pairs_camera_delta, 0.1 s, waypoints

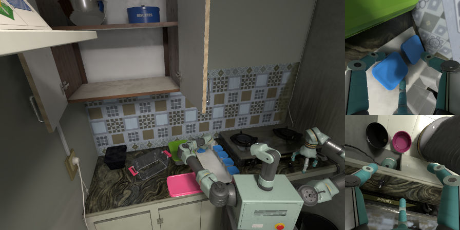R 874 334 1187, 4 90 43, -100 2 6, 118, tips 0 -67 147, 58 34 146, -58 34 146. L 252 289 1629, -12 41 91, -20 -90 38, 87, tips 0 52 147, 44 -25 147, -44 -25 147. Base. Camera 1864, -4 -90 -43

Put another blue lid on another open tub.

R: position x=+0 y=+0 z=+1 rotation rx=+0.0 ry=+0.0 rz=+0.0 grip=-1 thumb thumb_x=+0 thumb_y=+0 thumb_z=+0 index index_x=+0 index_y=+0 index_z=+0 middle middle_x=+0 middle_y=+0 middle_z=+0 | L: position x=-1 y=-10 z=-4 rotation rx=-0.2 ry=+0.3 rz=+0.5 grip=-58 thumb thumb_x=+0 thumb_y=-27 thumb_z=-6 index index_x=-35 index_y=+19 index_z=-12 middle middle_x=+35 middle_y=+19 middle_z=-12 | base forward=+0 left=+0 turn_left=+0.0
